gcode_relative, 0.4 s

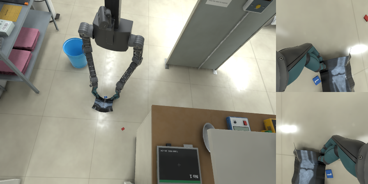R 388 -91 47, 59 65 -48, 0 -59 -81, 0, tips 15 40 124, 22 50 125, 3 49 125, -12 48 122. L 379 86 46, 58 -66 -48, 1 -58 82, 0, tips 15 -40 124, 20 -50 125, 3 -50 125, -12 -46 121. Base. Camera 1106 244 1910, -43 6 -90, -16 98 15

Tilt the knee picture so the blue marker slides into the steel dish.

T1 G91 G1 X-9.3 Y-0.2 Z-0.6 A0.0 B0.0 C0.0 S0.4
T2 G91 G1 X-9.0 Y0.1 Z-0.2
